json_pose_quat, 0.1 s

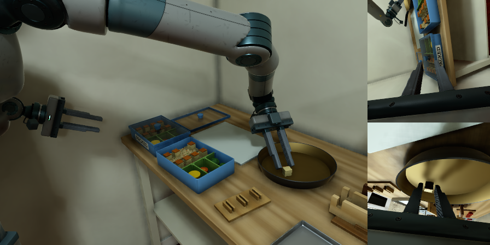R 270 -756 32, -69 -17 -70, 24 -97 0, 30. L 375 -139 157, 42 -79 -44, -25 37 -89, 30. Base. Camera -441 -532 512, 91 10 -41, 7 -99 -9
{"right": {"position": [0.270, -0.756, 0.032], "rotation": [0.046, 0.917, 0.111, -0.381], "gripper": 0.030}, "left": {"position": [0.375, -0.139, 0.157], "rotation": [0.116, -0.224, 0.820, -0.514], "gripper": 0.030}, "base": [0.000, 0.000, 0.000]}

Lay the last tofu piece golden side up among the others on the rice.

{"right": {"position": [0.263, -0.758, 0.025]}}
